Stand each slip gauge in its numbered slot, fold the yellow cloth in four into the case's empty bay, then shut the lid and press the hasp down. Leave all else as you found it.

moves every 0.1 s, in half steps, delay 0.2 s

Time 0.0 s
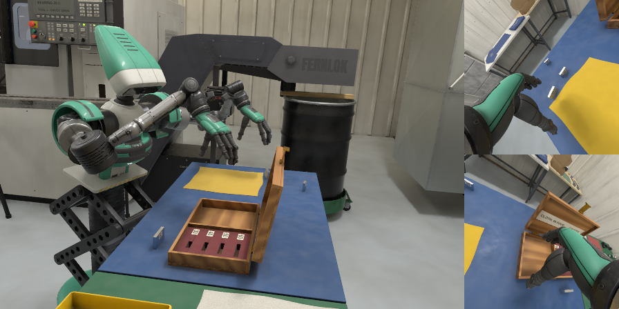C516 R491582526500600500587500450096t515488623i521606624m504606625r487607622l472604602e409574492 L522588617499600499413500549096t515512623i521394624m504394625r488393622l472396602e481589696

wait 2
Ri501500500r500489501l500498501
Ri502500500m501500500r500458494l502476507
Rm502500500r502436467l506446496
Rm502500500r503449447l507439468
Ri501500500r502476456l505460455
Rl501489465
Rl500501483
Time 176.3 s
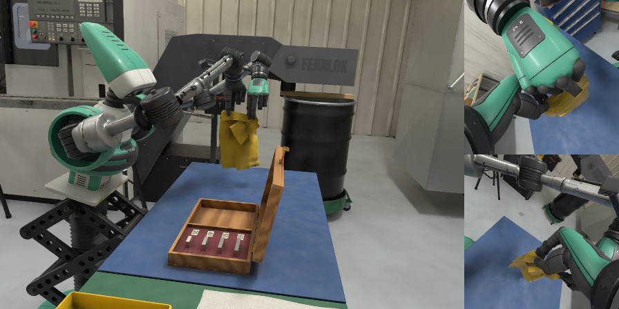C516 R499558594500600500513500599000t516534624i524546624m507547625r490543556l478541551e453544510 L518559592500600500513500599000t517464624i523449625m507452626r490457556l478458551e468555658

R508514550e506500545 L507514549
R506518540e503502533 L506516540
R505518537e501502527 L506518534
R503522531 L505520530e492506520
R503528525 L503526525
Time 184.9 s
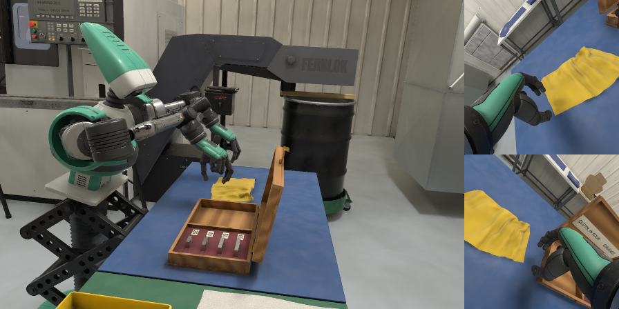C516 R490604540500600500599500486045t515517624i523576626m506577625r490540566l478539559e429558465 L496604598500600500401500513044t515482624i524424625m506424625r490460566l479461559e453564685

R501502502t500503500i500497500m500497500 L502502499t500497500i500502500m500502500
R505514509502492499500i500498500m500499500 L504518501500502500500i500501500m500501500
R512530515502484499500t500508499i500495499m500496499r500500498l501500499 L506534500500506500500t500492499i500504500m500503500r500499498l500500499
R518544521501478502500t500499500i500499500m501500500r500499500l501500500 L509546501500506500500t500499500i499500500m500500501r500499500l501500500e496510506
R520550525501474502500t500504500i500496500m500497500r500500499 L511548500497506499500t500494499i500503500m500503500r500500499
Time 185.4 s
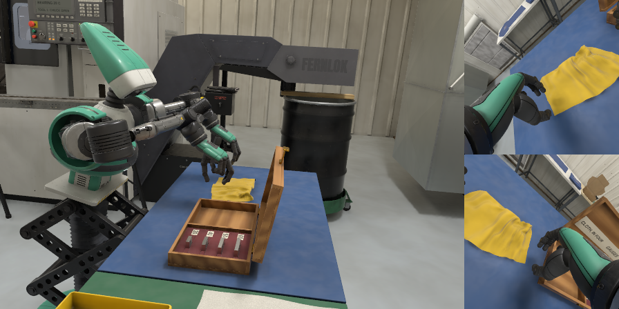C516 R491607541500600500600500492039t515520624i523573625m506575625r490540566l478539559e430559465 L497607598500600500401500515039t515479624i524425625m506425625r490460565l478461559e453566686

R516540520500478500500t500499501i500501501m500499501r500500501 L506540500497506499500t500502500i500501500m500501500r500500501l500500501
R509530512499486498500t500505500i500498500m500498500 L503532501
R506526506501492497500t500499500i500502500m500501500 L502526499r500500501
R503528503m500501500 L500526500
R501528502t500497500 L500524500
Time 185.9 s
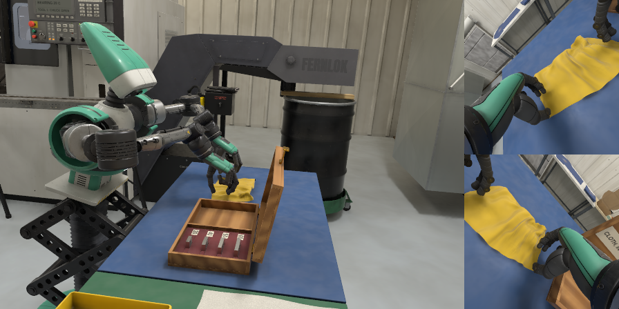C516 R495618546500600500600500509033t515524624i523571626m506572625r490540566l479539559e433564466 L499618598500600500402500519036t515478624i524427625m506427625r490460566l478461560e452569687

R498524501e503506503 L498520501
R498514501e500498500 L498510501
L498504501
hold
hold
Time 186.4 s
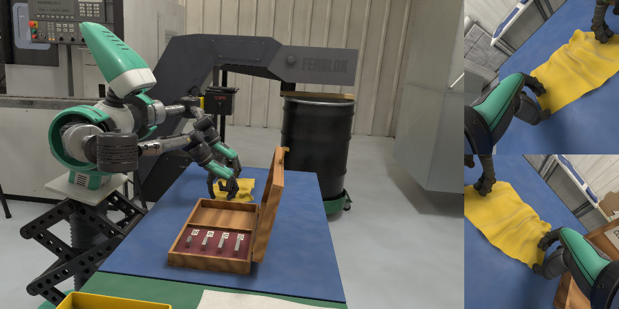C516 R495622546501600500600499509037t515521624i523573626m506573625r490540566l479539559e433565467 L499622598501600499402501519037t515479624i524427625m506427625r490460566l478461560e452570687

Lm500500501
Rt500504500i500495500m500495500 L500504500t500496500i500504500m500504500
L500506500
Rt500504500i500494500 Li500504500m500504500
Rt500504500i500494500m500495500 Lt500497500i500504500m500504500
Ri500494500 Lt500497500i500504500m500504501
Rt500503500i500494500m500496500 Lt500497500i500504500
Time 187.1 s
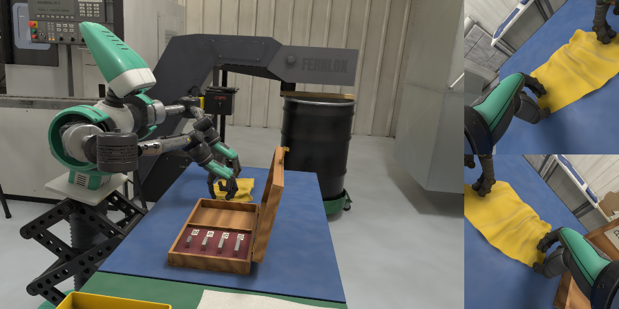C516 R495622546501600500600499509028t515525624i523567626m506568625r490540566l479539559e433565467 L499622598501600499402501519028t515475624i524432625m506432624r490460566l478461560e452570687

R499504498t500504500i500494500m500495500 Lt500497500i500504500m500504500
Ri500494500 Lt500497500i500504500m500504500
Rt500504500i500494499m500496500 Lt500497500i500504500
Rt500504500i500494499m500495500 Lt500496500i500504500m500503501
Rt500504500i500495500 Lt500496500i500504500m500503501
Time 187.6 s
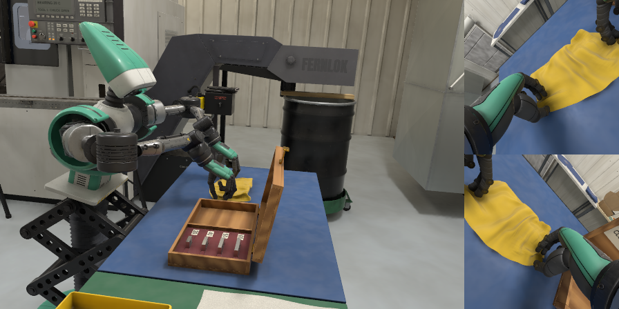C516 R495622546501600501600499509016t515529624i524558626m506561625r490540566l479539559e433565466 L499622598501600499402501519018t515471624i524438625m506438624r490460566l478461560e452570687

R500504500t500505500i500496500m500496500 Lt500496500i500504500m500504500
Rt500505500i500495500m500495500 Lt500496500i500504500m500504500
Rt500505500i500494499m500495500 Lt500496500i500504500m500504500
R502500499t501505500m500495500 L500502500t500496500i500504500m500503501
R504492499t501506500i500495499m500495500 L503494501t500496500i500504500m500503501
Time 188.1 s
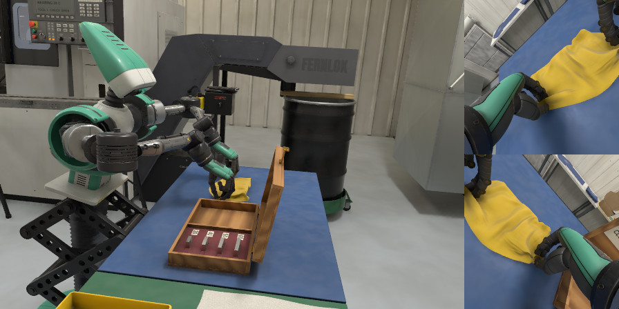C516 R495622546500600500600500509004t514534625i524551626m506554625r490540566l479539559e433565467 L499622598501600499402501519006t515465624i524444625m506444624r490460566l478461560e452570687

R506480500t500507500m500494500 L506482500t500496500i500504500m500504501
R508466499t500508499 L508466499t500495500i500505500m500505500
R510454498t500509499 L510454498t500495500i500505500m500506500
R512450498t501511497i498496499m499495497 L512450498t500494500i500505499m500506499
R510454498t501517494i497494497m499492495r500500497l500500498 L510454498t500493500m500505499
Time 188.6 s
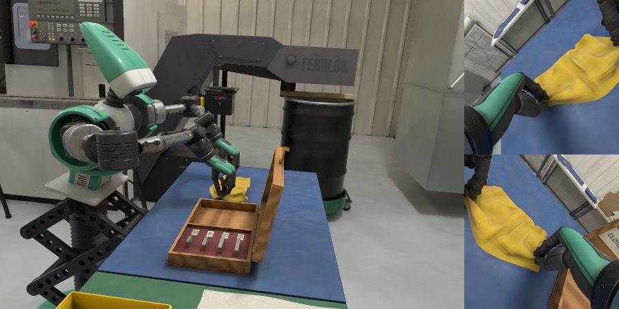C516 R497615546500600500600500509000t515536626i525548625m507551627r490540566l479539559e433563467 L500615598500600499402500518000t515462625i524449626m506449626r490460566l478461560e453568686

R508466499t502522492i496491497m498489494 L508466499t500489497i498504499m499506497r500500499l501500499
R504480501r500500497l501500497 L504480501t501482494i497507497m499510495r500500497l501500497
Rr500500497l501501497 L503492501t501475492i496510496m498513493
R500498500r500500497 Lr500500497
Rr500500497l500500498 Lr500500497l501499497
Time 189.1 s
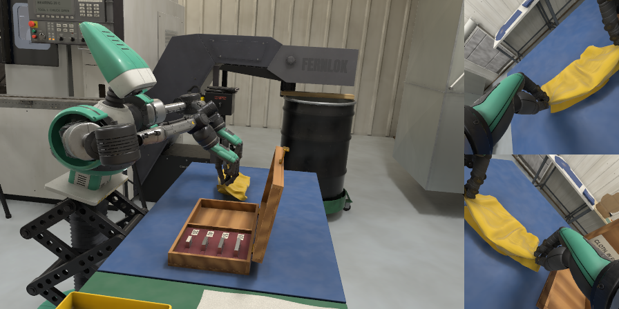C516 R499608546500600500600500509000t513537625i523548625m504550626r490540562l479539556e433560468 L502607598500600499402500519000t515462626i524451625m507449627r490460564l479461557e453566685

Rr500500497l500500498
Rl500500498 Lr500500497
Rr500501497l500501498 Lr500499497l500500498
R502488499500504500500l500501498 L503488501l500500498
R507470495500508500500e502484506 L508470504r500499497l500500498
R507452491498510501500r500501499l500501499e500474506 L512452504l500499498e499474496
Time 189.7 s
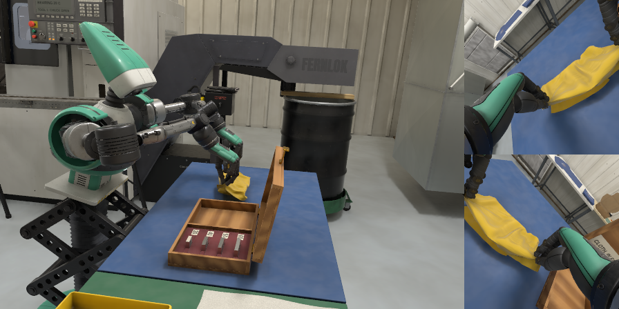C516 R499608545500600500600500509000t513537625i523548625m504550626r490540558l479540553e433560468 L502607598500600499402500519000t514461626i524451625m505448628r490459559l479460554e453566685

R509440488498512501500l500501499e501472508 L517440505r500499498e502474493
R507430491500514500500r500501499e502470510 L515430507502500499500e503474490
R505428492500514500500r499501499e500468513 L512428509r499499499l500499499
R502424493498512501500r499502499 L507424508r499499499
R494424496498512501500 L501422508
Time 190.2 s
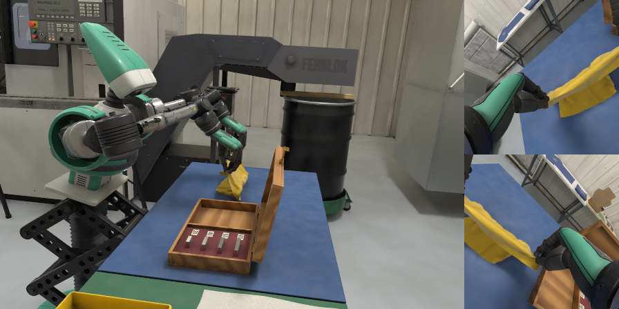C516 R501592543500600500600500498000t513537625i523548625m504550626r490542556l478542551e433552470 L506592599500600500402500519000t514461626i524451625m505448628r490458556l478459551e453559684

R490424495500510500500 L495422508
R488422496500508500500 L493422509r500499500
R486426497498506501500 L490426508
R484430497e491468512 L486430509
R482436498e488470509 L484434508
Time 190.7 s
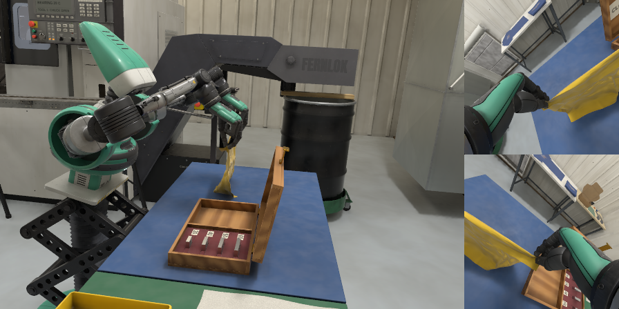C516 R499571543500600501599500489000t513537625i524548625m504550626r490543556l478542551e433544474 L505571600500600500402500519000t514461626i524451625m505448628r490457556l478458551e453552681

R482440498 L484438508
R486450497 L488450507e495474491
R490466495 L491466505
R494480496 L496480506
hold
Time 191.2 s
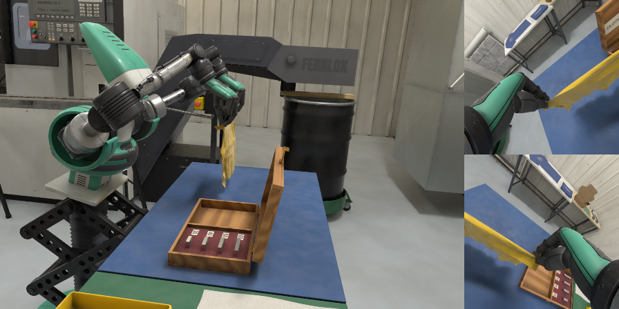C516 R494556544500600500599500488000t513537625i524548625m504550626r490543556l478542551e431538476 L500555601500600500402500519000t514461626i524451625m505448628r490457556l478458551e453546679

hold
hold
hold
hold
hold
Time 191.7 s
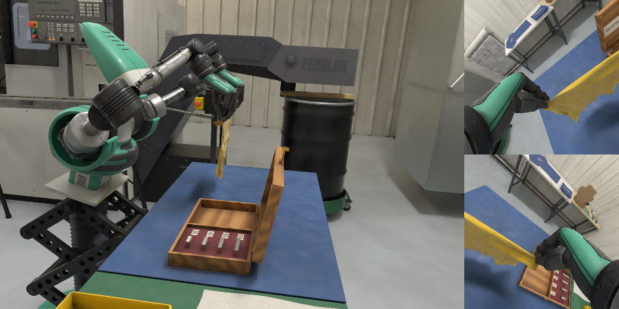C516 R494554544500600500599500488000t513537625i524548625m504550626r490543556l478542551e431538477 L500553601500600500402500519000t514461626i524451625m505448628r490457556l478458551e453546678

hold
hold
hold
hold
hold
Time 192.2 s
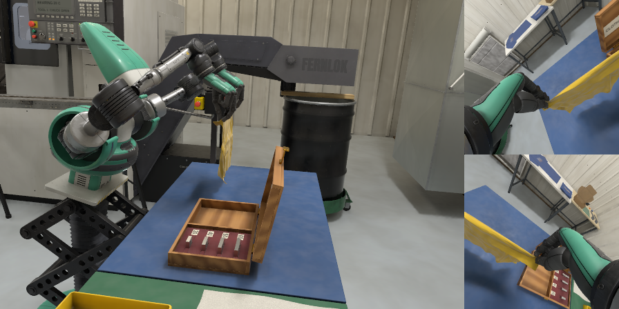C516 R494554544500600500599500488000t513537625i524548625m504550626r490543556l478542551e431538477 L500553601500600500402500519000t514461626i524451625m505448628r490457556l478458551e453546678

hold
hold
hold
hold
hold
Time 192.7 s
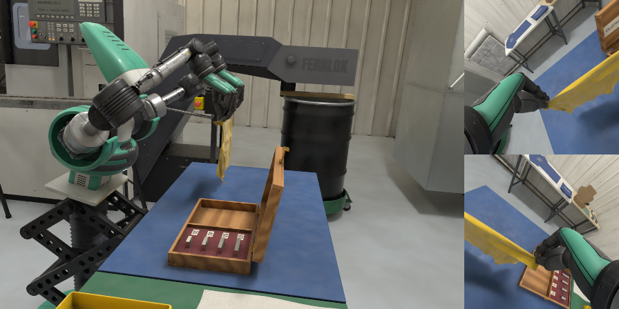C516 R494554544500600500599500488000t513537625i524548625m504550626r490543556l478542551e431538477 L500553601500600500402500519000t514461626i524451625m505448628r490457556l478458551e453546678

hold
hold
hold
hold
hold
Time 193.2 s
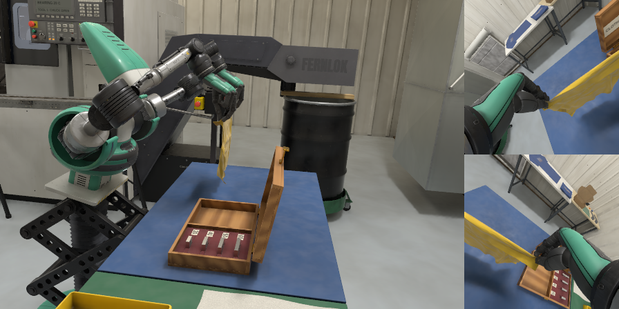C516 R494554544500600500599500488000t513537625i524548625m504550626r490543556l478542551e431538477 L500553601500600500402500519000t514461626i524451625m505448628r490457556l478458551e453546678

hold
hold
hold
hold
hold
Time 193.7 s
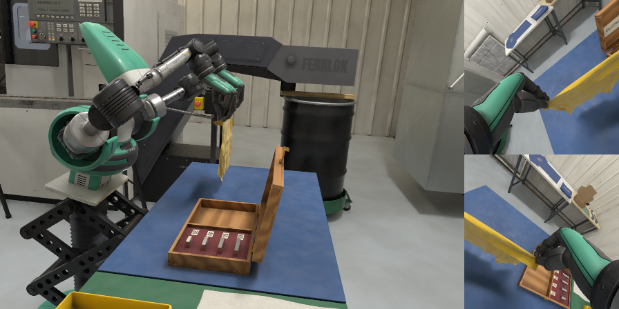C516 R494554544500600500599500488000t513537625i524548625m504550626r490543556l478542551e431538477 L500553601500600500402500519000t514461626i524451625m505448628r490457556l478458551e453546678

hold
hold
hold
hold
hold
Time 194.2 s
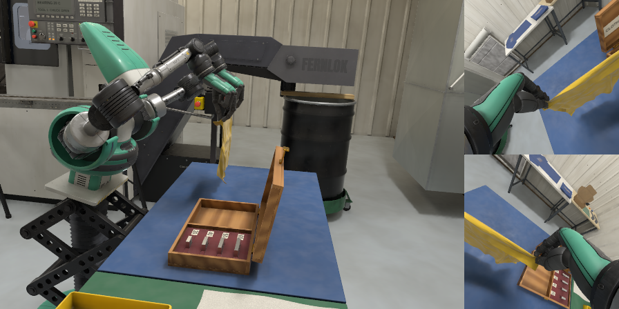C516 R494554544500600500599500488000t513537625i524548625m504550626r490543556l478542551e431538477 L500553601500600500402500519000t514461626i524451625m505448628r490457556l478458551e453546678

hold
hold
hold
hold
hold
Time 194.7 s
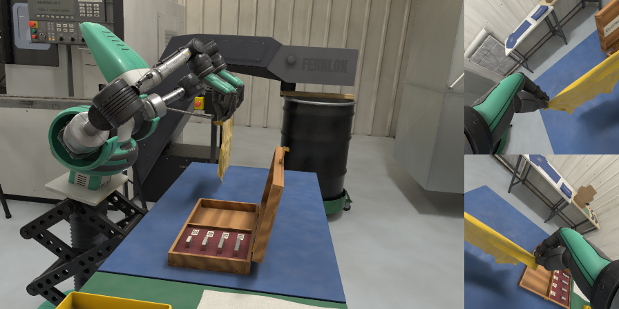C516 R494554544500600500599500488000t513537625i524548625m504550626r490543556l478542551e431538477 L500553601500600500402500519000t514461626i524451625m505448628r490457556l478458551e453546678

hold
hold
hold
hold
hold
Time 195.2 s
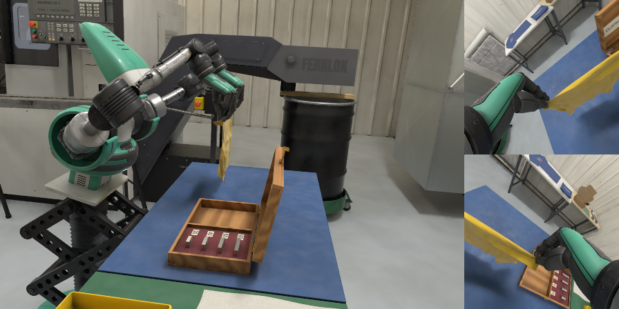C516 R494554544500600500599500488000t513537625i524548625m504550626r490543556l478542551e431538477 L500553601500600500402500519000t514461626i524451625m505448628r490457556l478458551e453546678

hold
hold
hold
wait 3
R480512499 L482510509500498500500
R460520502 L462520512
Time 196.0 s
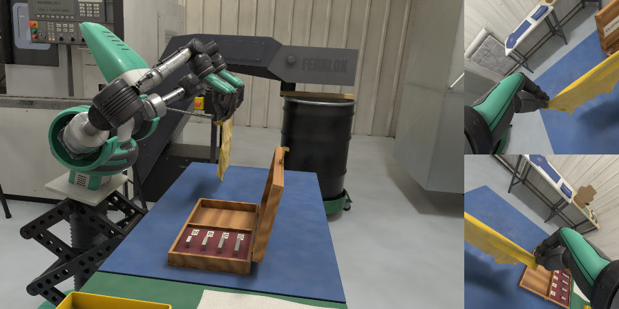C516 R494554544500600500599500488000t513537625i524548625m504550626r490543556l478542551e431538477 L500553601500600500402500519000t514461626i524451625m505448628r490457556l478458551e453546678

R453524504 L454524514
R455526504 L454526514
R465528502 L464528511
R474528499 L474528510
R484532497e490506489 L486532507
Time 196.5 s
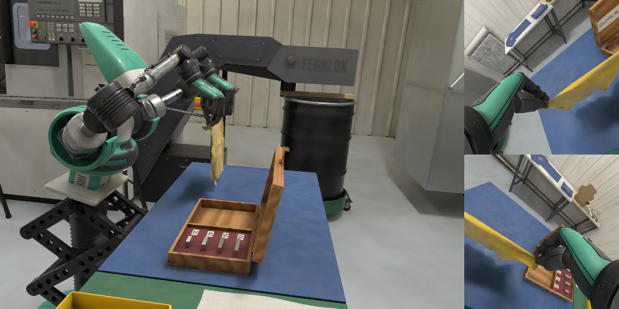C516 R483560546500600500599500488000t513537625i524548625m504550626r490543556l478542551e429539473 L489559603501600499402501518000t514461626i524451625m505448628r490457556l478458551e449549684

R495536498 L498534505e491510512
R511534494 L511534502
R523532492 L522532503
R531532491 L530534500
R535530492 L536530500
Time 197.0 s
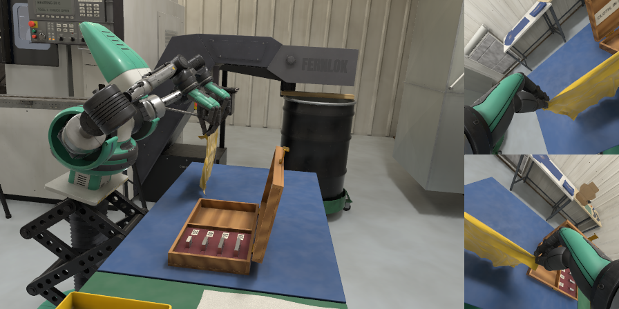C516 R484568546500600500599500488000t513537625i524548625m504550626r490543556l478542551e428542472 L489568604500600499402500518000t514461626i524450625m505448628r490457556l478458551e448552686

R539532490 L540532498
R545534488 L546534498
R547536489 L549536499502500499500
R547540489 L549538499
R551544488 L551544499
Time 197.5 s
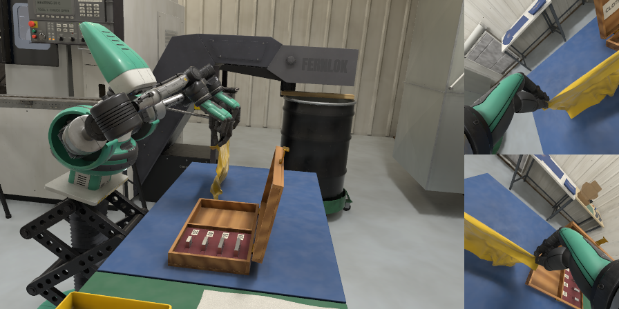C516 R495576544500600500599500488000t513537625i524548625m504550626r490543556l478542551e432546472 L500576602500600500402500518000t514461626i524451625m505448628r490457556l478458551e451555684

R554548489 L554550497e512512493
R555554488e515518505 L556554497
R557554486 L556554497
R555552487 L554556497
R549554489 L551554499
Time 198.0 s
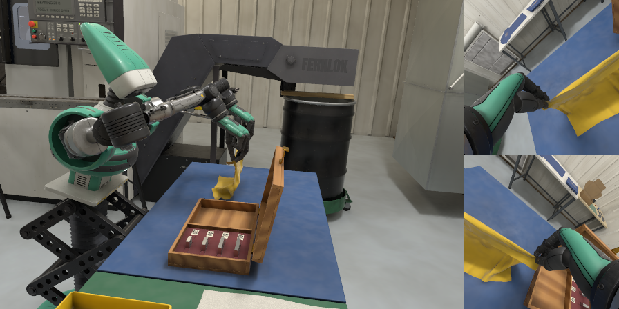C516 R509589542499600500599501488000t513537625i524548625m504550626r490543556l478542551e437551474 L515588600500600500402500519000t514461626i524451625m505448628r490457556l478458551e456559681

R527554492 L529552502
R501550496 L502548506
R476540498 L476542509
R460534500 L461534510
R453532500e482506481 L455532510e479506525
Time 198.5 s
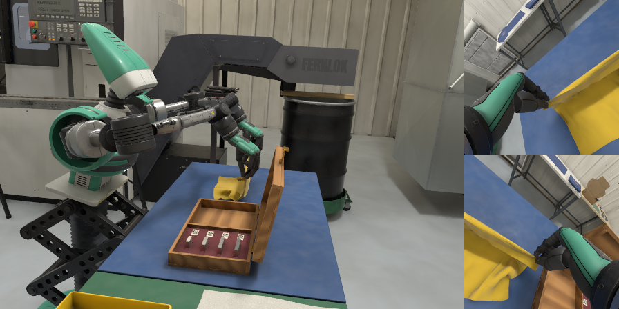C516 R514601542500600500599500488000t513537625i524548625m504550626r490543556l478542551e439557475 L519601599500600500402500518000t514461626i524451625m505448628r490457556l478458551e457564681

R454530502500500500500e483502483 L455530510
R462524501 L461524510
R470522500 L469520509
R482514498 L485512505
L496506506
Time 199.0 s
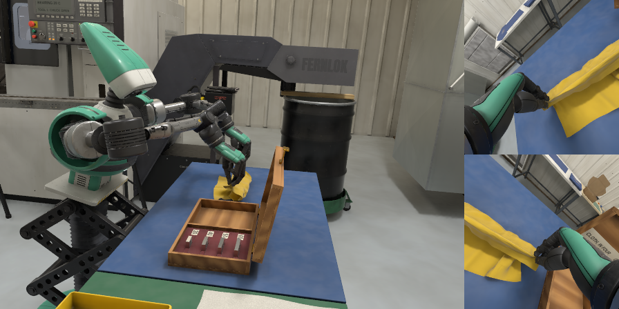C516 R503608543501600500599499488000t513537625i524548625m504550626r490543556l478542551e436558471 L509607601500600500402500518000t514461626i524451625m505448628r490457556l478458551e453566686

hold
hold
hold
R494504496500500506500 L492504503503500508500
R487508494501500515500 L484508504503500514500
R481512494501498521500 L478512504505500519500
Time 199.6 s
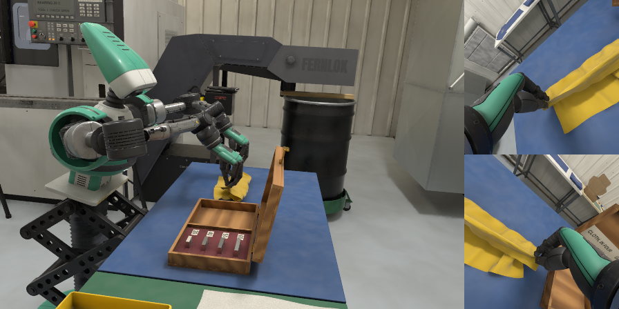C516 R502609543499600501599501488000t513537625i524548625m504550626r490543556l478542551e436558471 L508608601498600500402498518000t514461626i524451625m505448628r490457556l478458551e453566685

R477514496503498525500 L476514504505500526500
R481514494503500525500 L480514503505500526500
R487516494501500521500 L484516504505500519500
R492524495499500509500 L489524504503500508500
R494534496498500494500 L492532503500500494500
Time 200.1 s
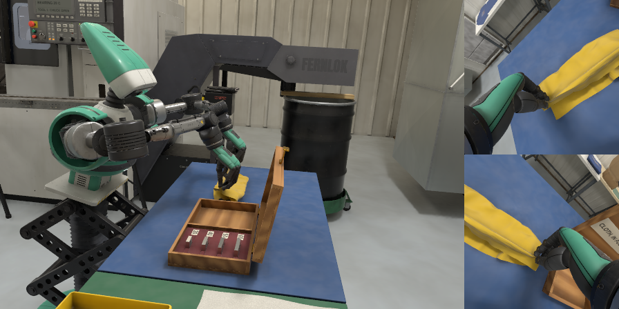C516 R497612543479598503597521489000t514538625i524548625m504550626r490543556l478542551e437559471 L502611601479598504404478518000t514461626i524451625m505448628r490457556l478458551e455566683

R496534495496500484500 L495534504498500484500
R498528494497500480500 L498530505497500480500
R499522496499500479500e487506488 L498524505497500480500e483506517
R497520497497500480500 L498518505498500482500
R496514495496500484500 L499512503496500484500
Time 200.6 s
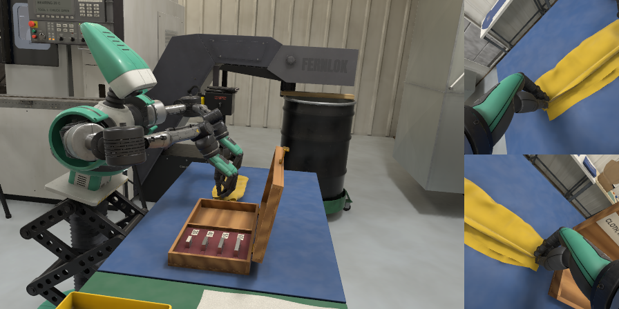C516 R497619543492600502599508488000t514538625i524548625m504550626r490543556l478542551e436562469 L501619601492600502402491518000t514461626i524451625m505448628r490457556l478458551e453569686

R498512494498500490500 L499512503498500490500
hold
hold
hold
R499506496t503520493 L498506505t503477492m500512493
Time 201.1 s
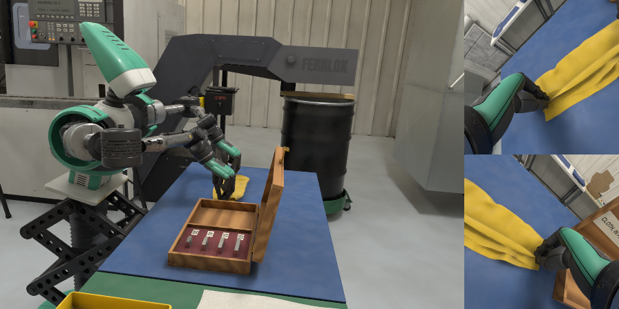C516 R497621543500600501599500488000t514538625i524548625m504550626r490543556l478542551e435563469 L501620601500600500402500519000t514461626i524451625m505448628r490457556l478458551e451570687

R499510496t502510496i500500499m502499497r500499502l500499501 L494510506t502488496i499501499m501503496r500501502l500501501
Rt502491499i502518502m502516500r500499503l501499503 L494508506t501509499i501484501m502484499r500501504l501501503
R501506497t501478500i500528501m502530501r500498508l501498507 L493506505500500500500t501521498i500472500m501476498r500504507l501502507
Rt499474499m501525499r500499505l501499505 L492506503t500524499i501473499m500478499r500502508l501501505
R500502500t500482500i498521498m501515499l500499502 L492502501t500520499i499482499m499484499l500501503
Rt500490499i498514498r500500502l500500502 L494500500t500510499i499493499m499490499l500500502
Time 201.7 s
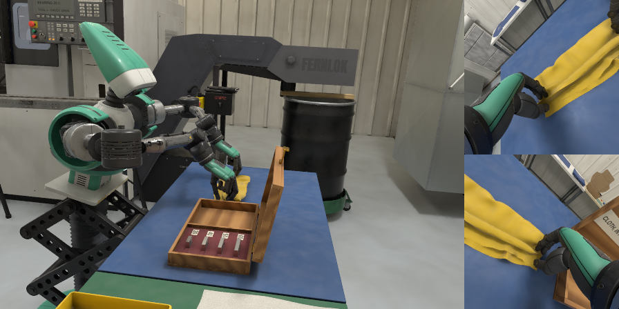C516 R497622542500600500599500488037t515521625i524572626m506575627r490541562l479540557e435563468 L500621601500600500402500519034t515476625i525427626m507428626r490460563l479460556e450570688

R500500500t500498500i499505499 L494500500m500492500
Rt500501500i500498500r500500502 L494500500t500501500m500496500r500500501l500500502
R500496500i501496501r500500502l501500501 L494496502m500501500
R500476500 L496478501m500503500
R501456502500498500500r500499501 L499456498l501500501
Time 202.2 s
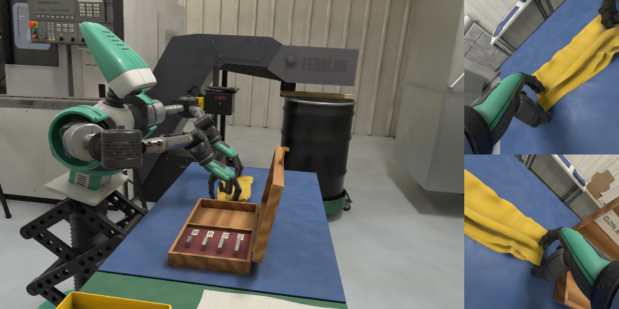C516 R497622542500600500599500488051t515514624i523581625m507579625r490541565l478540559e435563468 L498621602500600500402500519052t515486624i524420625m506417625r490460566l478461559e449570689

R496444508500494500500r500499501l500500501 L509442490500504500500
R492444513500488500500e494474500 L518442485500510500500
R494462513500476500500 L516460486500520500500
R495482510500468500500 L513482489500530500500e495492504
R497490510500464500500 L512490491499536498500
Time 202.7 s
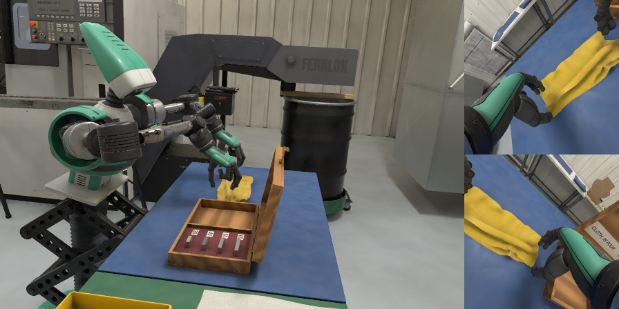C516 R496609545500600500600500498050t515514624i524580626m507579625r490540566l479539560e433559468 L501609599499600500404499527051t515486624i524420625m506420625r490460566l479461560e451567688

R495490510500462500500 L511492490499536498500
R495492510500462500500 L511494490500536500500
R495492510502464499500 L515494488500536500500
R495494510502464499500 L518492485499536498500
R493494511500464500500 L517492483497536499500
